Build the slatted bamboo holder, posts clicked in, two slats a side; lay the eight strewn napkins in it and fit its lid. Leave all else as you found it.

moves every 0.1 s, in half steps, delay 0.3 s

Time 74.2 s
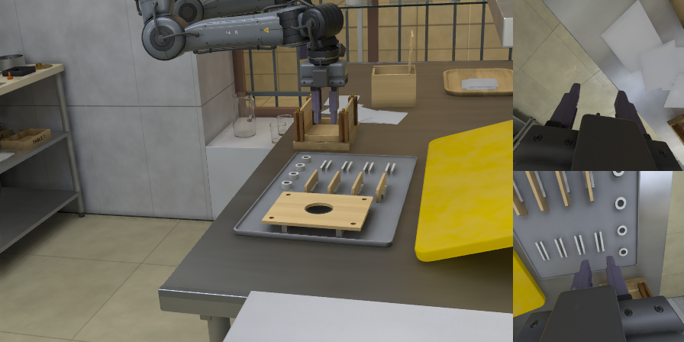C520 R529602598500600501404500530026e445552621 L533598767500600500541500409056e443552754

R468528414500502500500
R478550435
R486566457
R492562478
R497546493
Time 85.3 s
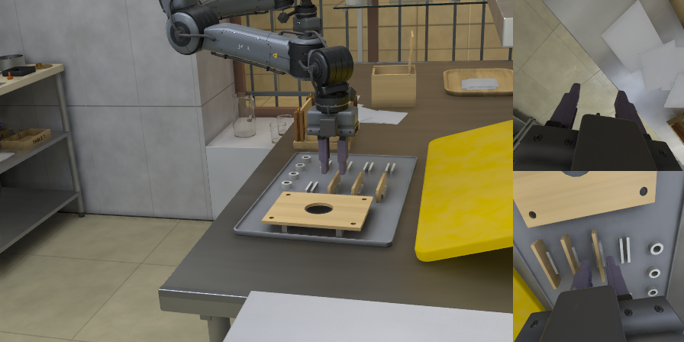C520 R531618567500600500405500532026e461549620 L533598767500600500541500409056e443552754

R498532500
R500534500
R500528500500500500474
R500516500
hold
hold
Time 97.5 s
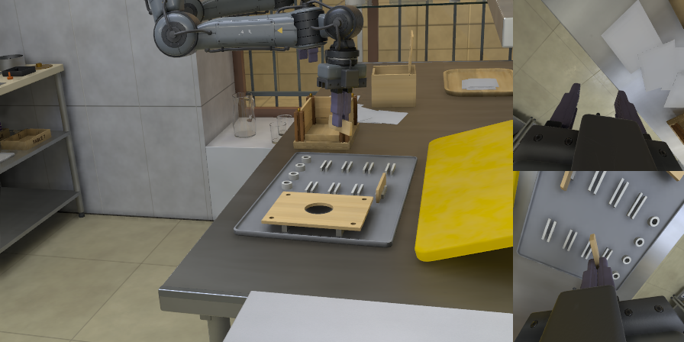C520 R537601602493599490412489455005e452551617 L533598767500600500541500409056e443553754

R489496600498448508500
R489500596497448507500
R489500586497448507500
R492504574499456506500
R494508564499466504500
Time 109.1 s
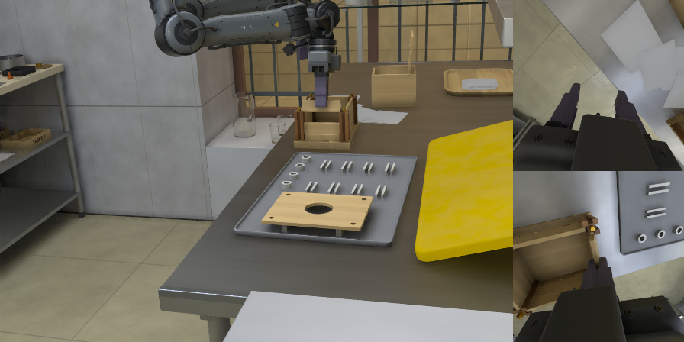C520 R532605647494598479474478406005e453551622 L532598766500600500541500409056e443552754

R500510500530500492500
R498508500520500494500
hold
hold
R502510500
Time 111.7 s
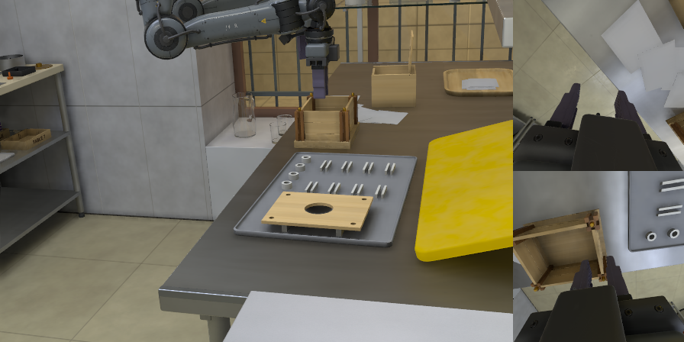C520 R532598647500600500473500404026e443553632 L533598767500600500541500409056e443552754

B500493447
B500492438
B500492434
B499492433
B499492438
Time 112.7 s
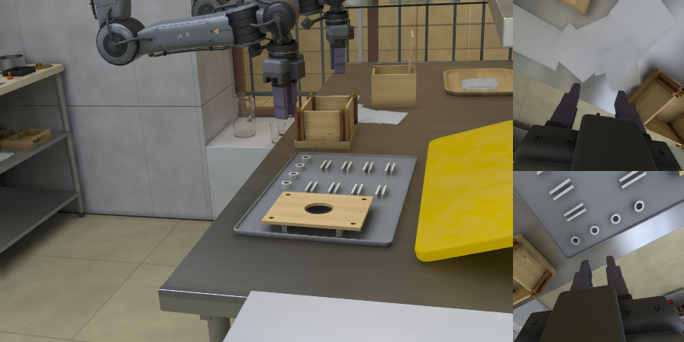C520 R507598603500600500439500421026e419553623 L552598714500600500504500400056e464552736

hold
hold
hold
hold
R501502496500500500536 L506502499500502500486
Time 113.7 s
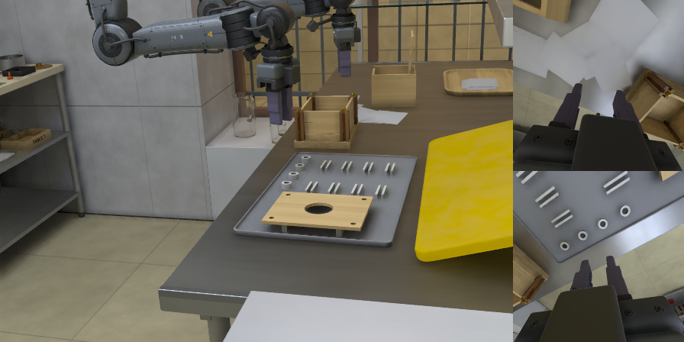C520 R507600595500600500441500419026e421552621 L558601710500600500494500400042e471551733

R532524400498482500500 L596532468498536500500
R532522400498484498500 L581528473498530500500
R530522400498484498500 L561520479500522498500
R529522402500482500500 L533512488500512498500
R529520406500484500500
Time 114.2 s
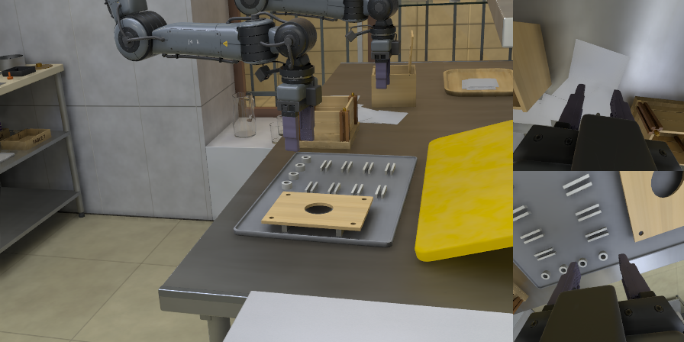C520 R516606569500600500455500411062e436548610 L584609702500600500463500407042e499540728

R524516421498486500500
R517514442498490500500
R510508469
hold
hold
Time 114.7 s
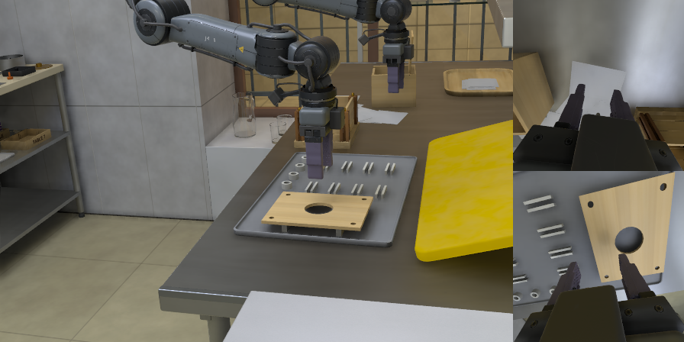C520 R523611546500600500468500405062e450537594 L588610700500600500458500409042e504537727

hold
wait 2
R500502502
R502502502
hold
hold
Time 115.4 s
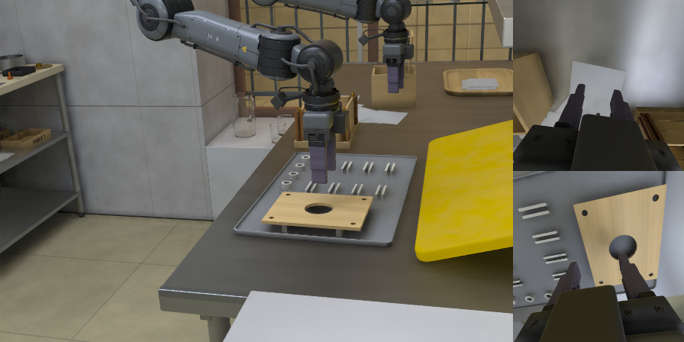C520 R524612545500600500468500405062e450537593 L588610700500600500458500409042e504537727

hold
L500528500
L498556502500502502500
L498566502
L498564500500502500500
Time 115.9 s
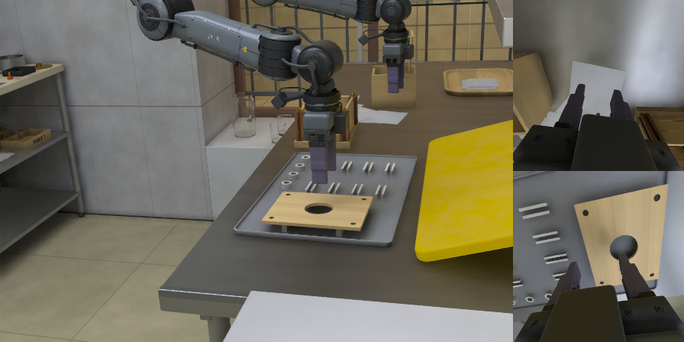C520 R524612545500600500468500405062e450537593 L588613700500600500458500409042e505537727

L498552498
L498534500
L500524500
L500520500
hold
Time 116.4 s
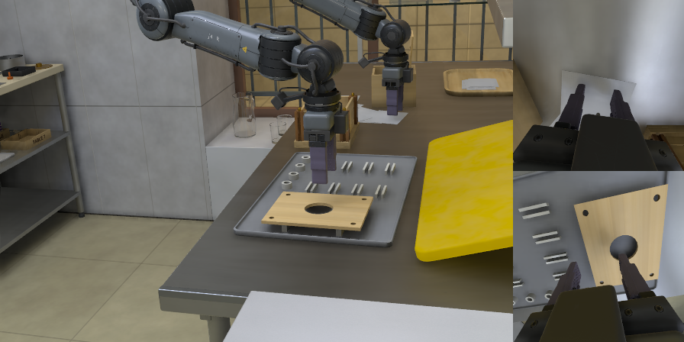C520 R524612545500600500468500405062e450537593 L588628700500600500457500410042e512530725

L500504500
hold
hold
hold
hold
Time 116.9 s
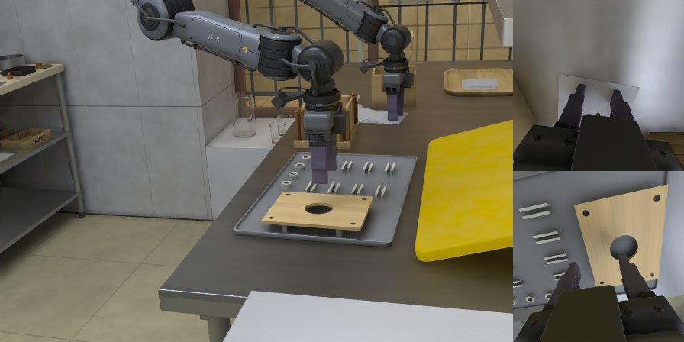C520 R524612545500600500468500405062e450537593 L588630700500600500457500410042e515527723

L498504502500500500490
L498504502500500500490
L496504501500500500490
L496504501500500500490
L496504501500500502490
L496504501500500502490
L496504501500500500490
hold
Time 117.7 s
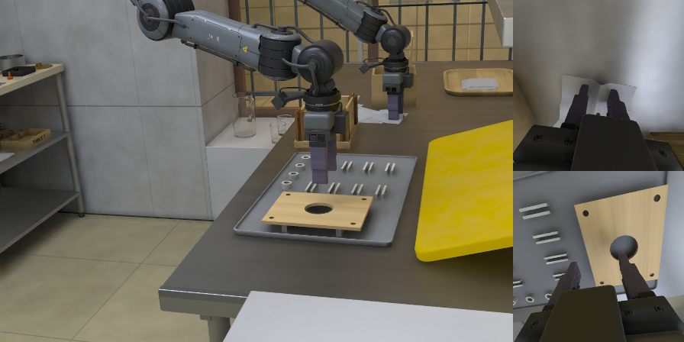C520 R524612545500600500468500405062e450537593 L588630700500600500456500410032e515527724

L496504501500500500490
L496504501500500502490
L496504501500500502490
hold
hold
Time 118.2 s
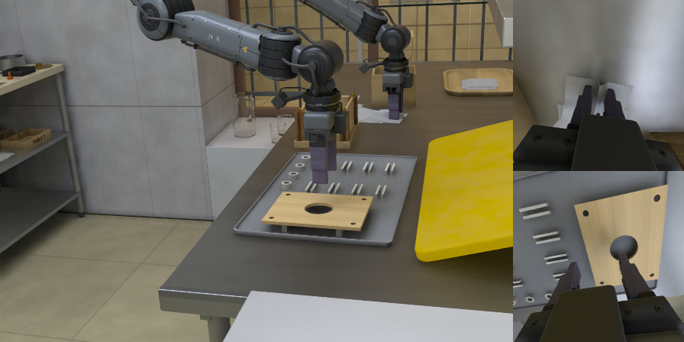C520 R524612545500600500468500405062e450537593 L588630700500600500456500410022e515527724

L496504499500500500494
L496504499500500500494
L496504501500500500494
hold
hold
L496504499500500502495
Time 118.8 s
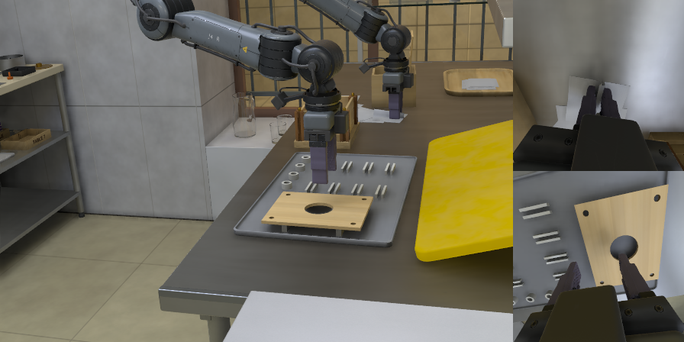C520 R524612545500600500468500405062e450537593 L588630700500600500456500410012e515527724

hold
L496500499
L496476499
L498446500
L498420500500498500500
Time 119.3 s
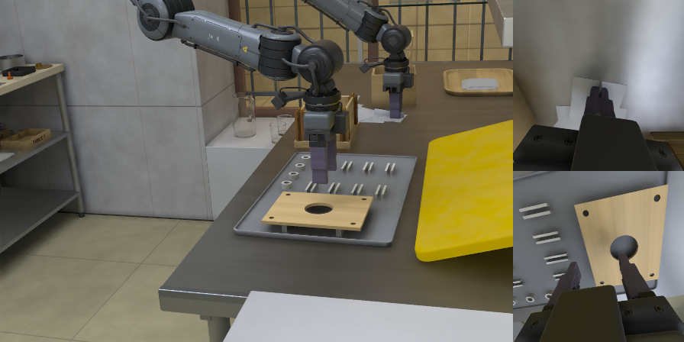C520 R524612545500600500468500405062e450537593 L588630700500600500456499410002e515527724

L496404497500496500500
L491398492500496500500
L486402489502494500500
L472412478502494500500
L456422465500494500500
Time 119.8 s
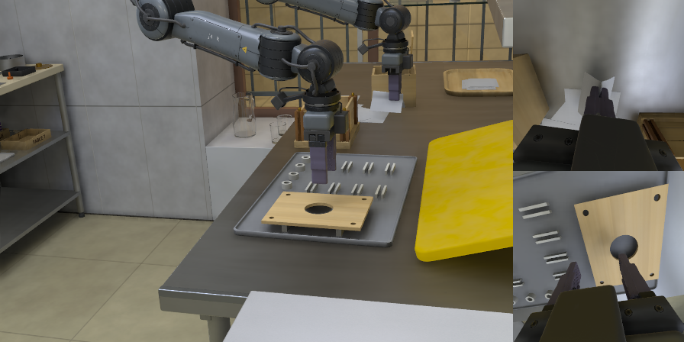C520 R524612545500600500468500405062e450537593 L587611700500600499458499409002e503538727

L440448452497492495500
L430474441496492491500
L421492436497492495500
L419498435500492502500
L421500436503494507500
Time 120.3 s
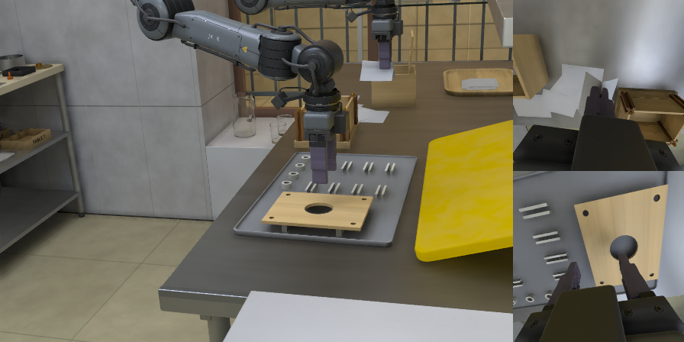C520 R524612545500600500468500405062e450537593 L576592691503600498464500407002e489545724

L420502438504494509500
L422504438503494507500
L426506441499492504500
L440516452
L457524467500496500500
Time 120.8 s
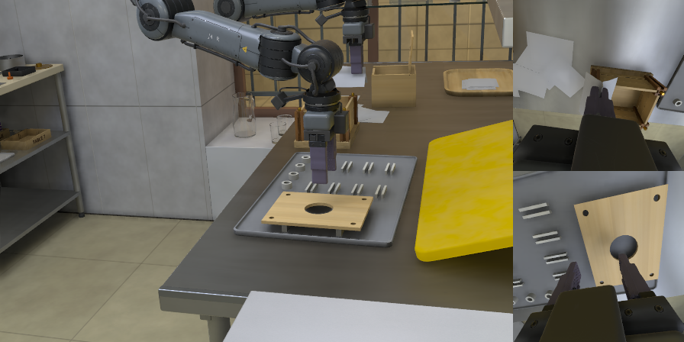C520 R524612545500600500468500405062e450537593 L554592673501600500470500405002e478548722

L479518484
L493508495
hold
hold
hold
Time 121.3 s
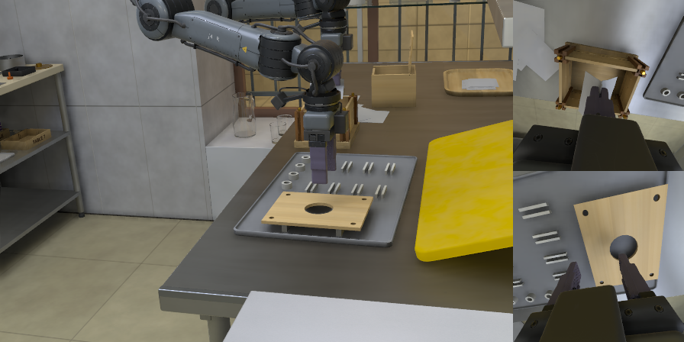C520 R524612545500600500468500405062e450537593 L542596663500600500473500404002e474549722

hold
L502532500
L502568500
L500590502
L500596502
L500588500
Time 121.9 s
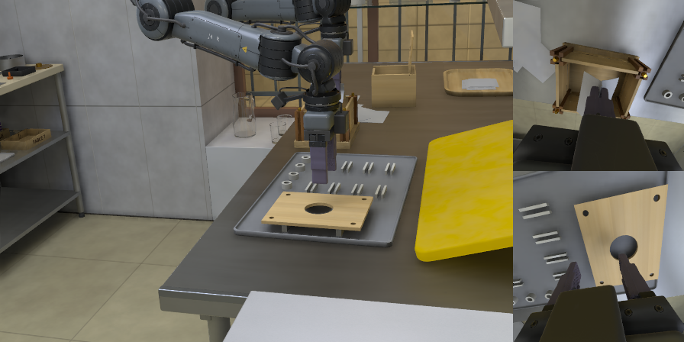C520 R524612545500600500468500405062e450537593 L543603663500600500473500404002e474549722

L498570500e516496503
L500548500
L502532500
L500518500
L498506500500500500540
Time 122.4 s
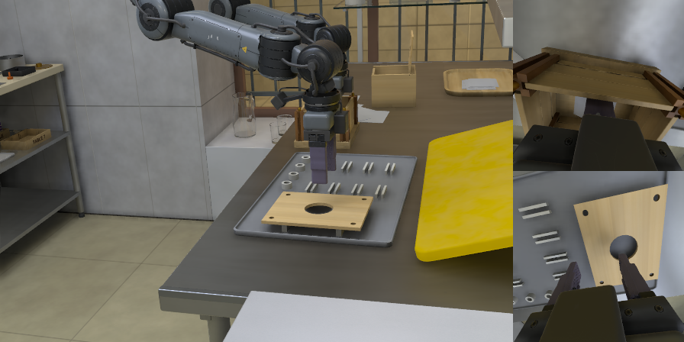C520 R524612545500600500468500405062e450536593 L542624664500600500473500404002e478548723

L498506502500500500540
L498506502500500500540
L498504502500500500540
L498504502500500502540
L498504502500500502528
hold
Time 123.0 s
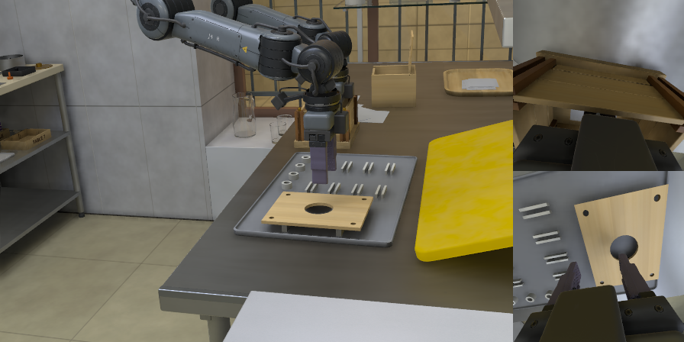C520 R524612545500600500468500405062e450536593 L543626663500600500473500404010e478548723

hold
hold
L497506504
hold
hold
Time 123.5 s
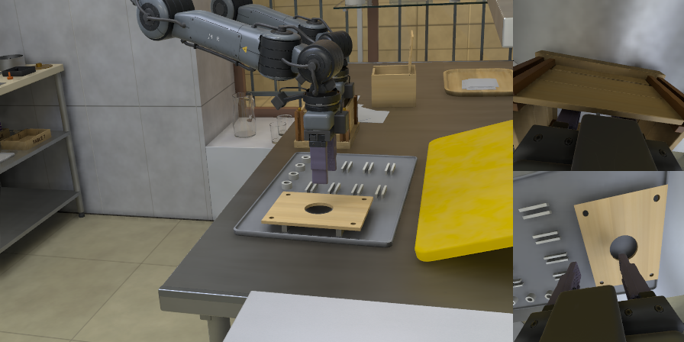C520 R524612545500600500468500405062e450536593 L543626663500600500473500404045e478548722

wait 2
L497502504
L497476504
L498442502500500500497
L500414500
L503408507
L507430538502504500500
L510458573502508500500
L512482596500512500500
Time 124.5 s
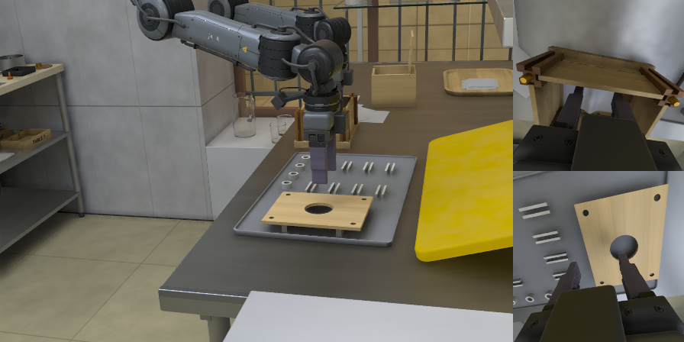C520 R524612545500600500468500405062e450536593 L543612664500600499473499404044e474549723

L513496600500512500500
L515502601502512500500
L517502601502512500500
L517500601500512500500
L515500599500512500500
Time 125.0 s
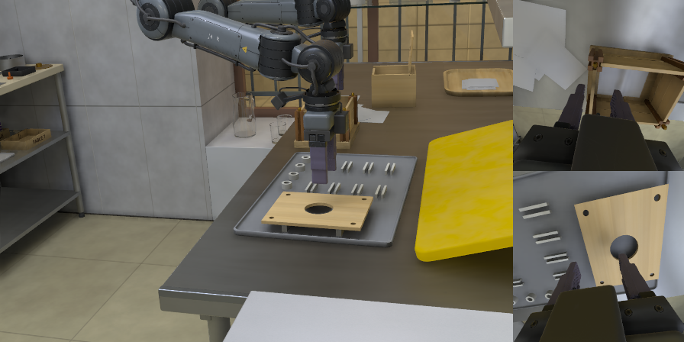C520 R524612545500600500468500405062e450536593 L545604686500600500465500406042e467552730

L513504598500514500500
L515508599500516500500
L514518596502512500500
L515524591502508500500
L512524576500508500500
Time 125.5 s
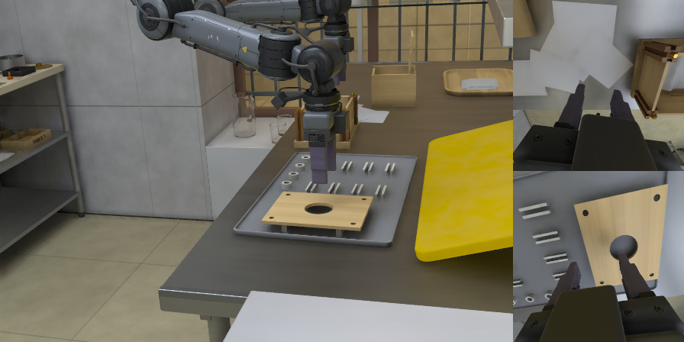C520 R524612545500600500468500405062e450536593 L550604713500600499453499412042e463552733

L508522554500506500500
L504514529
hold
hold
hold
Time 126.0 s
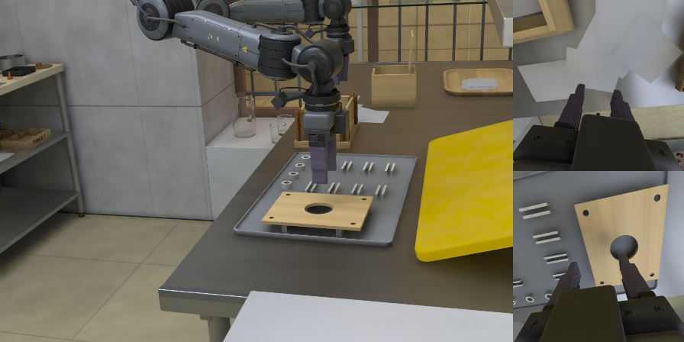C520 R524612545500600500468500405062e450536593 L552610733499600500446499416042e464552736

L498528502
L496556501
L493568503500502500500
L495566503
L497550504
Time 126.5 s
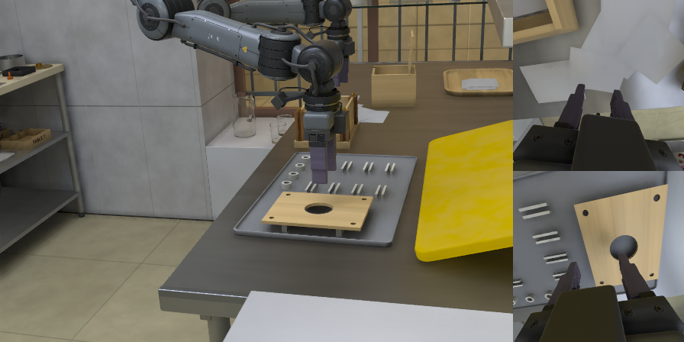C520 R524612545500600500468500405062e450536593 L553615734499600500446500416042e465552739

L498534502
L500524500
L498520500
L500512500
hold
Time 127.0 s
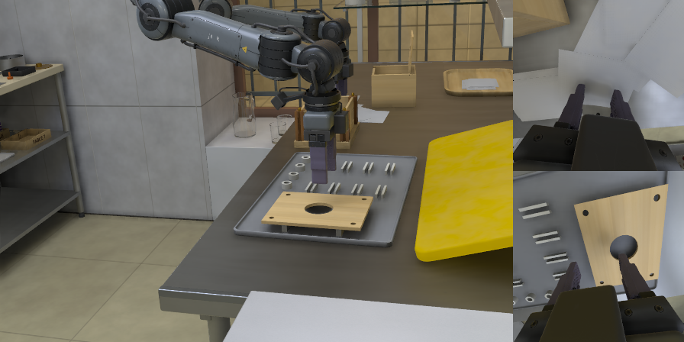C520 R524612545500600500468500405062e450536593 L552628735500600500446500416042e466552744

L498504500500500500490
L498504500500500500490
L498504500500500500490
hold
hold
L498504500500500500490
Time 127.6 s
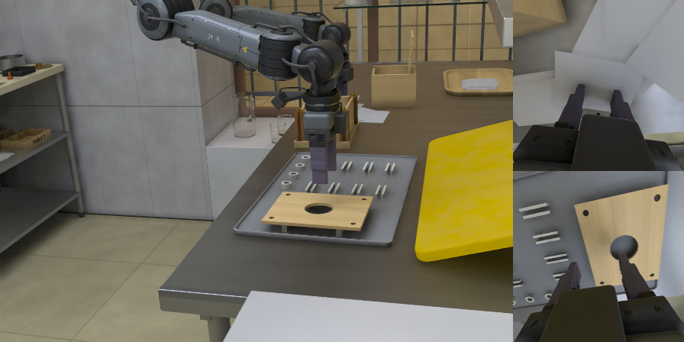C520 R524612545500600500468500405062e450536593 L552630735500600500446500416042e466552745

L498504500500500500490
L498504500500500500490
hold
L498504500500500500490
L498504500500500500490
L496504501500500502493
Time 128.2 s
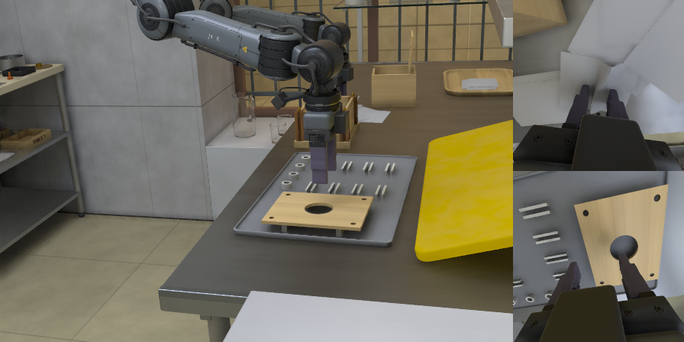C520 R524612545500600500468500405062e450536593 L552630735500600500445501416022e466552745

L496504501500498502494
L498504500500498500495
L498504500500500500500
hold
hold
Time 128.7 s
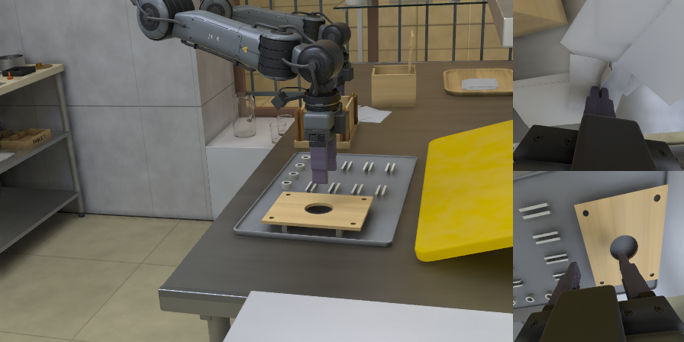C520 R524612545500600500468500405062e450536593 L552630735500600500446500416003e466552745

hold
hold
hold
hold
hold
L498486500
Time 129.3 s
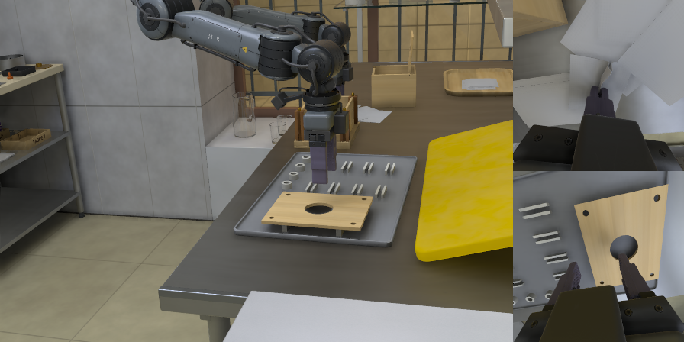C520 R524612545500600500468500405062e450536593 L552630735500600500446500416002e466552745

L498454498
L501422496499498496500
L501402494500496490500
L500392492499494485500
L500390488499494485500
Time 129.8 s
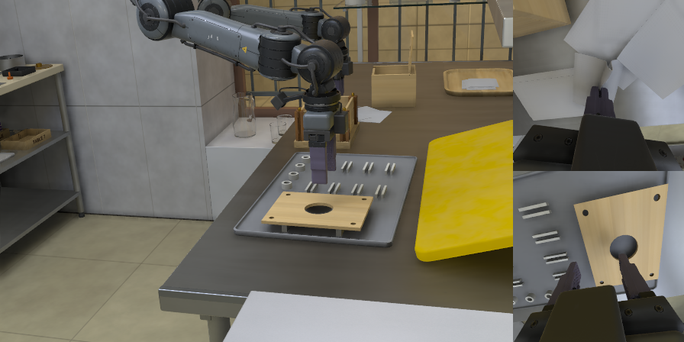C520 R524612545500600500468500405062e450537593 L552621734502600500446501416002e463552741

L499394473497492485500
L494400456497492485500
L486422436494490489500e477498471
L480450413492488490500e477498483
L477474398491488494500e482500499
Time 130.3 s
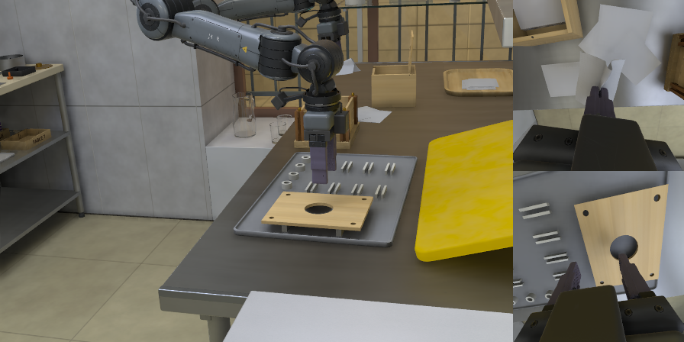C520 R524612545500600500468500405062e450536593 L551592728516599498452506412002e455553732

L474492395490490500500e491500506
L474500395491492504500
L472502393492492509500
L472502395496492511500
L470504394499492514500
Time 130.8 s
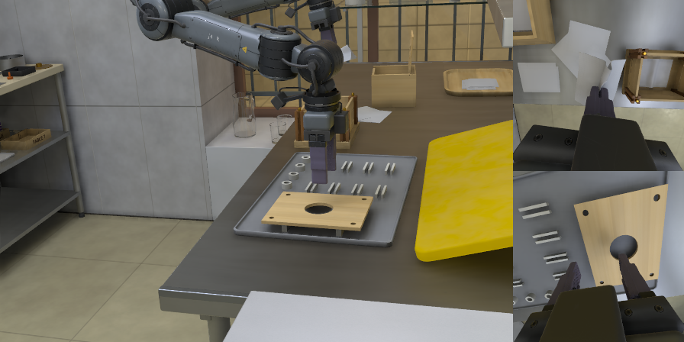C520 R524612545500600500468500405062e450537593 L545585702519598493461501408002e452552731

L469510398503490515500
L470522402505488515500
L475536422507490516500
L482544448508494514500
L489538471506498509500
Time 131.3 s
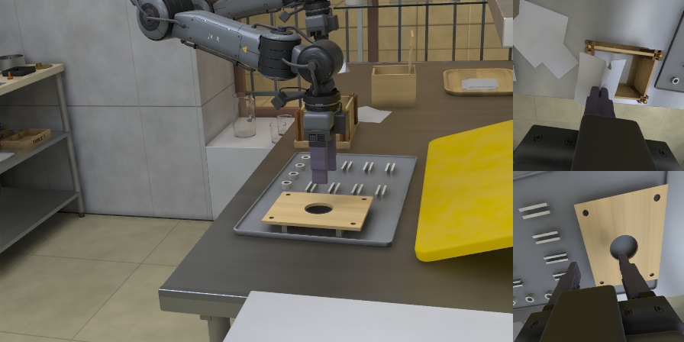C520 R524612545500600500468500405062e450537593 L537587673508600495470497405002e462552727

L496518489
hold
hold
hold
hold
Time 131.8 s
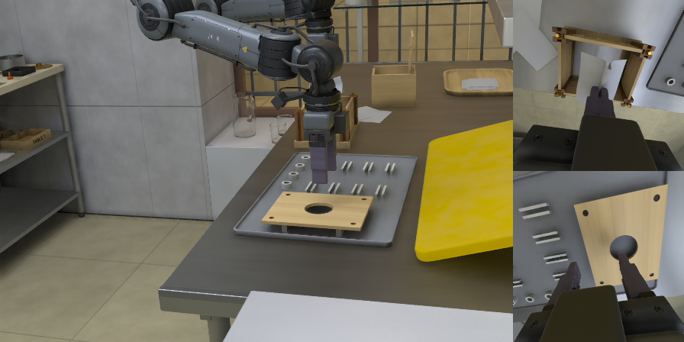C520 R524612545500600500468500405062e450537593 L534595665500600500473500404002e466551724

hold
L500534500
L500570498500498500500
L498594498
L500600498500500500500
L500590500
L500572500
